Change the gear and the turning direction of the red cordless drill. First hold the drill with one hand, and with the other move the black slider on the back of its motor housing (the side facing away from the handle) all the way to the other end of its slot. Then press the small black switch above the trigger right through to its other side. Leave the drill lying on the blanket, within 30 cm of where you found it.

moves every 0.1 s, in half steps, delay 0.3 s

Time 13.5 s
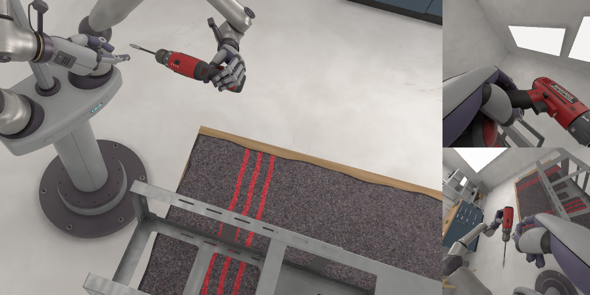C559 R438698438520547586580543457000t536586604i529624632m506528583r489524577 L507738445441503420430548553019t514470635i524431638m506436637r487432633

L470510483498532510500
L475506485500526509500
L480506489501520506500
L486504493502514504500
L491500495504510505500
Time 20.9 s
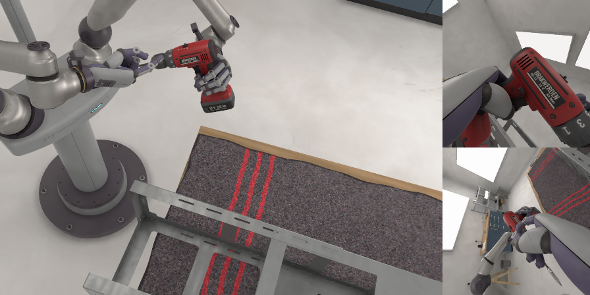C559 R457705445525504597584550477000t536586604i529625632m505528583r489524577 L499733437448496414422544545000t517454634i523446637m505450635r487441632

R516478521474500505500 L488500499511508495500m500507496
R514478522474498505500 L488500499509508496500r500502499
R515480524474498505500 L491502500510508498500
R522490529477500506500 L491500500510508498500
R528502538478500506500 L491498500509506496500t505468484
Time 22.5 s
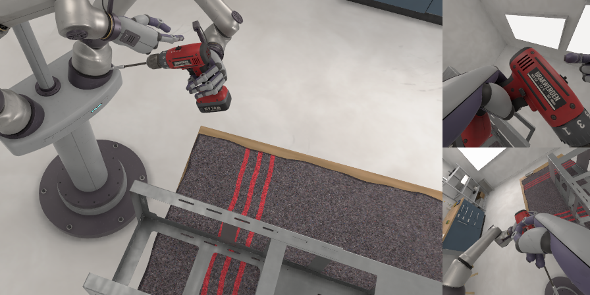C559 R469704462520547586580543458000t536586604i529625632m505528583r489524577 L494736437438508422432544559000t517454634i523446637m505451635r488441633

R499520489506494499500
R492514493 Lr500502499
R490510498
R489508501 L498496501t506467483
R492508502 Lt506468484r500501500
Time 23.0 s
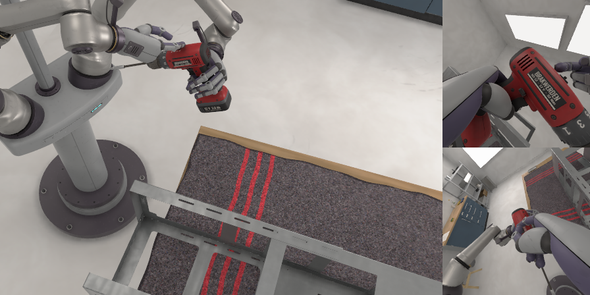C559 R470708459516543589582545464000t536586604i529624633m505528583r489524577 L494736437438508422432544559000t516454634i523446637m506451635r488442633

R490510502 Lr500500501
R487510501
R487510501 Lr500501500
R488512503500500504500 Li498522489r500503499
R490512502 Lt506468483
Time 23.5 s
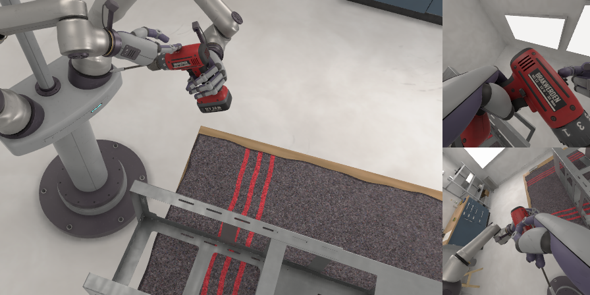C559 R467710459516542589582544464000t536586604i529623633m505528583r489524577 L494736436438508422432545558000t516454634i523446637m506451635r488442633

R490510502i500503499
R490512502 Lt505469484r500505498
R487510501i500502499
R487500500
R484488494
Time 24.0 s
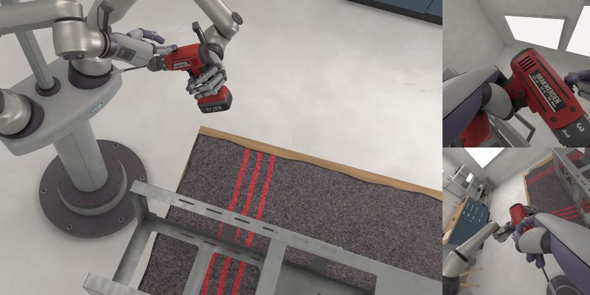C559 R464712460516542589582544464000t536586604i529623633m506528583r489524577 L494736436438508422433546558000t516454634i523446638m505451635r488442633

R475488479i500498501
R466494465
R474500472i500496502
hold
L500498500505502502500
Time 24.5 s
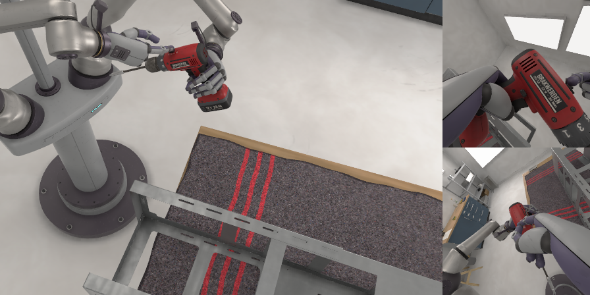C559 R460710458515543589582544465000t536586604i530628631m506528583r489524577 L494736436439508421432546558000t516455634i523447637m505451635r488445632

Li498523488r500501500
hold
R499500498503500501500
R501502488515504500500
R504506476527506501500
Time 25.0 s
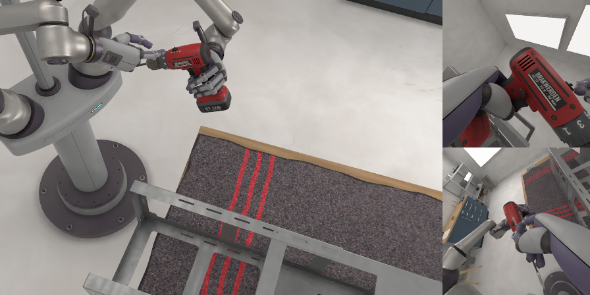C559 R457711454515543589582546464000t536586604i529624633m505528583r489524577 L494736437437508422432544559000t516454634i523447637m506451635r488446632

R504510470533506500500
R504510470535506499500
R504508470535506499500
R505510472533506500500
R505512472534508502500
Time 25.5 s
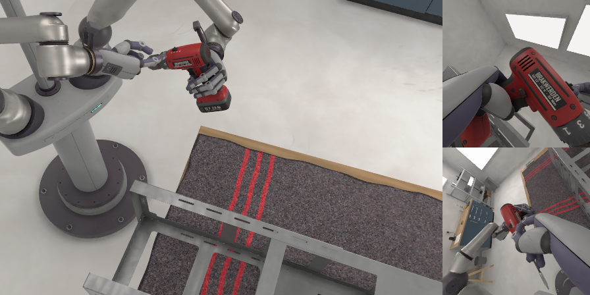C559 R458711450518527595580552470000t536586604i529624633m506528583r489524577 L494736437437508422432544559000t516455634i523447637m506451635r488445632

R506512475534508502500
R513516481533508500500
R517522485533508500500
R520526491533508500500
R523526492533508500500
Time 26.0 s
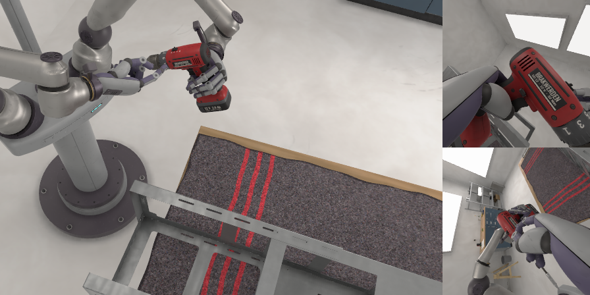C559 R460712443525495597579560483000t536586604i529624633m506528583r489524577 L494736437437508422432544559000t516455634i523447637m505451635r488445632

R523526494533508500500
R524526495531508501500
R526518508525506502500
R528512518516504501500
R518504516509502500500 Lt504469484
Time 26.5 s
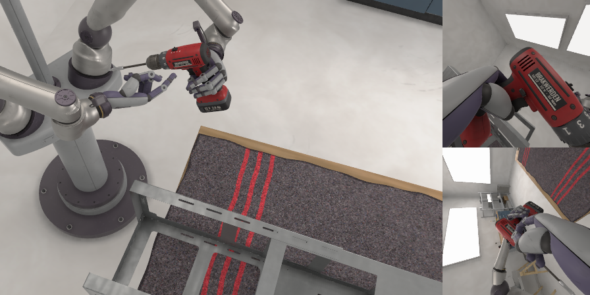C559 R466718440532465588578563496000t536586604i529624633m506528583r489524577 L494736436437508422432544559000t516454634i523447637m505451635r488445632

hold
hold
Lt504469485
R501500502
R508496507
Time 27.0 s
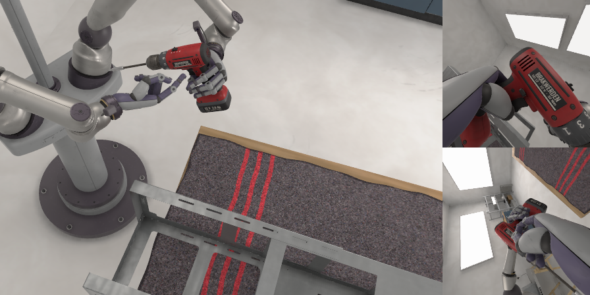C559 R471720442535453581578563503000t536586604i529624633m505528583r489524577 L494736436437508422432544559000t516454634i523447637m506451635r488445632

R514492516
R515494517
R511496515
R507496515
R506496517
R506498517500500500500
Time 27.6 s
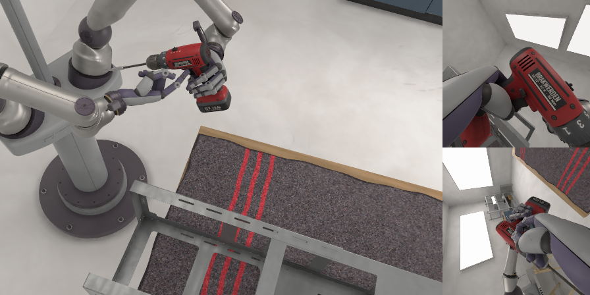C559 R474719445535453581578563503000t536586604i529624633m505528583r489524577 L494736436437508422432544559000t516455634i523447637m506451635r488445632

R506498517
Lr500502499
Lt503469485
Ri500498501
Lr500501500
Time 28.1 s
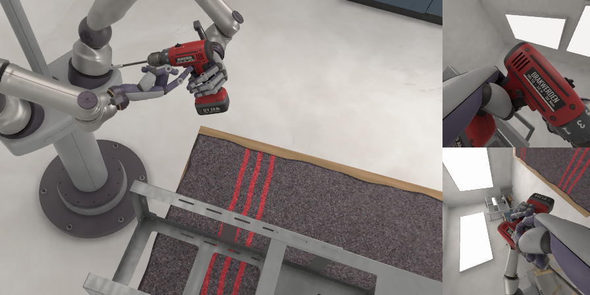C559 R476718447537454581578563501000t536586604i529625632m506528583r489524577 L494736437437507422432544559000t516454634i523447637m506451635r488445632

R500500509
R501500513
R503498516i500498501
R504498518 Lr500502499
R503498516i500497501
R502498514
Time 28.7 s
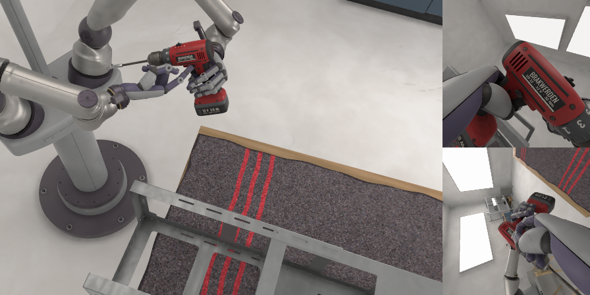C559 R476718448537454581578563500000t536586604i529625633m505528583r489524577 L494736437437507422432544559000t516454634i523447637m506451635r488445632

Lt505469484
Ri500496501
Ri500496502
hold
R502498510496490502500i500495502
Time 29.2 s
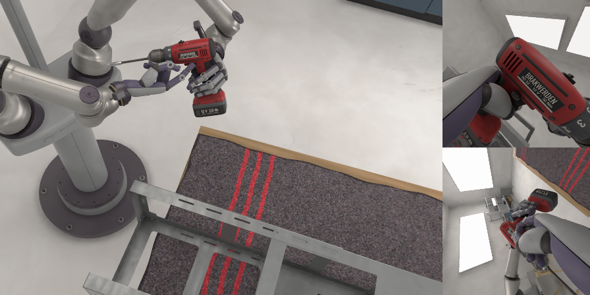C559 R477717450537454581578563500000t536586604i530626632m506528583r489524577 L494736437437507422432544559000t516454634i523447637m506451635r488446632

R506494513488486503500
R505494515485484505500
R503492516485484505500
R503496516493486503500i499495502 L495498494
hold
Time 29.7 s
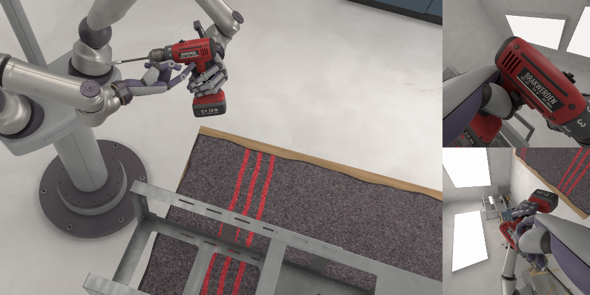C559 R478717450535461585576565499000t536586604i529625632m506528583r489524577 L494736437437507422432544559000t516454634i523446638m505451635r488446632

Ri499494503
R500500513
R500500513504494498500
R499504516501494493500i499494503
R497508517500496487500
R497512517501498484500
